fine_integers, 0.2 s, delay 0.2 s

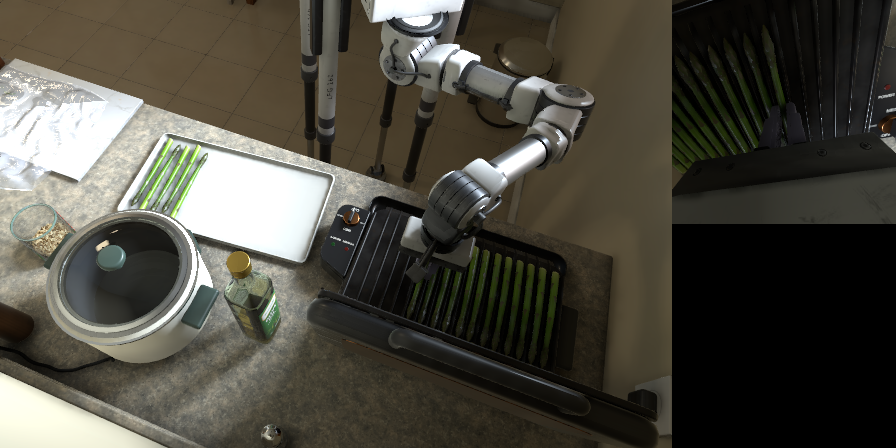R 730 -121 1004, 4 -3 -100, -56 -83 0, 9. Base. Camera 1008 -377 1756, -47 14 -87, 24 97 3
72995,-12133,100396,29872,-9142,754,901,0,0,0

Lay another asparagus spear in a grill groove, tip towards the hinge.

72985,-12074,99396,29892,-9065,757,739,-24,-3,0
